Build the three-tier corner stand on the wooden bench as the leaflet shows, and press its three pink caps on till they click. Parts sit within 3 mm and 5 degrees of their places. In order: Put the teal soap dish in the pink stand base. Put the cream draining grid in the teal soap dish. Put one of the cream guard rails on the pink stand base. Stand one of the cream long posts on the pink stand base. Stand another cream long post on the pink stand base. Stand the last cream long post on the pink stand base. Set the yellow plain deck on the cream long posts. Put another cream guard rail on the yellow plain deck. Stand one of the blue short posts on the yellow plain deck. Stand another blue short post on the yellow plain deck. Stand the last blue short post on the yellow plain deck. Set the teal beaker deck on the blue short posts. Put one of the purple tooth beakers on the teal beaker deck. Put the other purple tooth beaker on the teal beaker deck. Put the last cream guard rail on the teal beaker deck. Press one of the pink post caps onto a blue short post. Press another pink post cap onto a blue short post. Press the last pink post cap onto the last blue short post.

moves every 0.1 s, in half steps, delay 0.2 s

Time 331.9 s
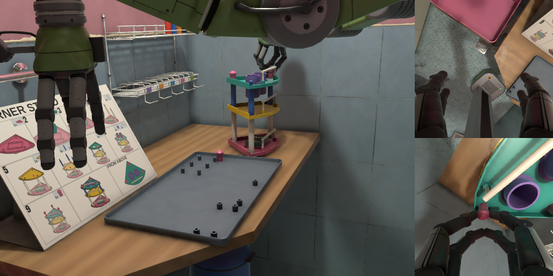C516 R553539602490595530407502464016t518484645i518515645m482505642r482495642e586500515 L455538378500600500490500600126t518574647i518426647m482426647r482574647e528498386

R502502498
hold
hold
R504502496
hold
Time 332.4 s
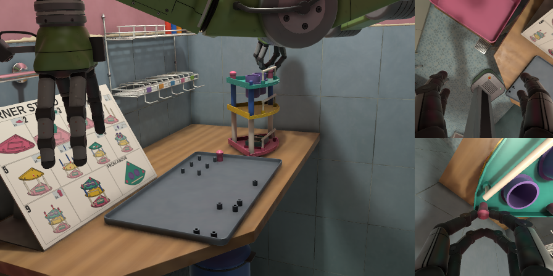C516 R553538602491595529407502464016t518483645i518515645m482505642r482495642e586499515 L455537379500600500490500600126t518574647i518426647m482426647r482574647e528498386

hold
Rt500519492i500473487m500482490r500518490
Rt500507498i500490497m500493497r500507497
Rt500499500i500500501m500501500r500499500
Rt500499500i500501500m500501500r500499500
Rt500499500i500502500m500501500r500499500
Rt500498500m500502500r500498500
Rt500494500i500506500m500508501r500492501
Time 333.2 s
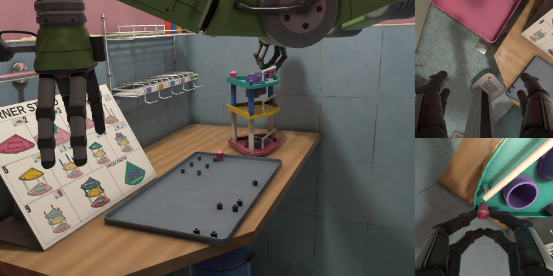C516 R553538602490595529407502464019t518481646i518517646m482507643r482494643e587500515 L455537379500600500490500600126t518574647i518426647m482426647r482574647e528498386

Rt500490500i500509500m500515502r500485502
Rt500493501i500507501m500515503r500484503
Rt500498501m500512503
R502496498r500493502
R500486498i500501500
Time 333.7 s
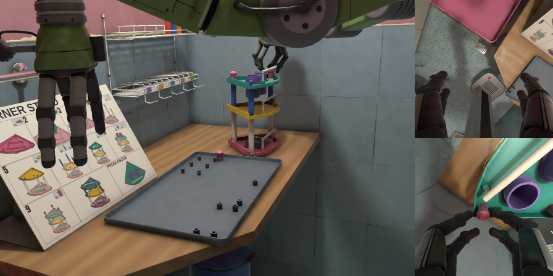C516 R553539602490595529407501464036t518472646i518525646m482519645r482481645e587500514 L455537379500600500490500600126t518574647i518426647m482426647r482574647e528498386

R498472496m500502500
R491458486500506500500r500499500
R483454473500516500500r500499500
R468458458500526500500
R457466444500532500500
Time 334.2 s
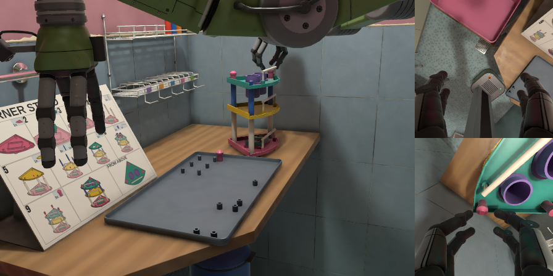C516 R553535601490595529406501465037t518474647i518526647m482526647r482475647e586498514 L455537379500600500490500600126t518574647i518426647m482426647r482574647e528498386

R453472436498536500500
R450478435498538500500e470492470
R451484437498538500500e469494474
R451486439498538500500
R453492436498538500500
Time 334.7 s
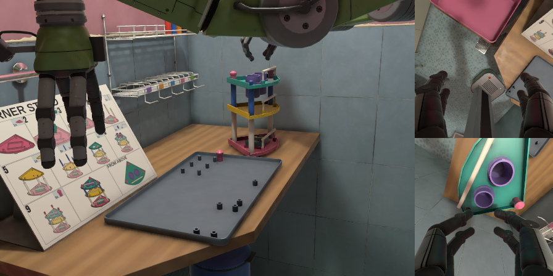C516 R543526589498595531401501490037t518474647i518527646m482526647r482474647e580495507 L455537379500600500490500600126t518574647i518426647m482426647r482574647e528498386

R453496436500536502500
R453502436500536502500
R451508437498538500500
R451520439498538500500
R453532440500538502500
